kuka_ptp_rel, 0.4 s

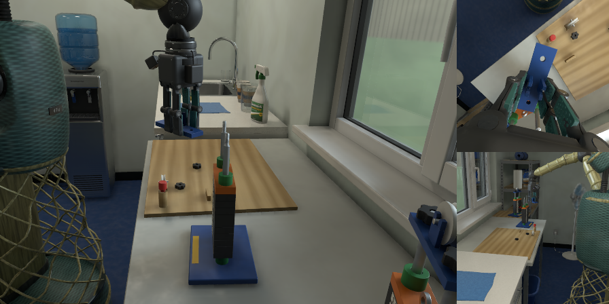R joints 148 22 16 92 -30 -63 44, 788 -295 286, 0 1 -100, 46 89 1, 34. Torso joints 619. Base. Camera 1065 -972 494, -23 91 -35, 97 26 4

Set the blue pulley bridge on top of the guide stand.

PTP_REL {A1 -1.35, A2 -1.67, A3 -3.02, A4 -9.24, A5 3.84, A6 -5.01, A7 9.61}
GRIP(21.5)
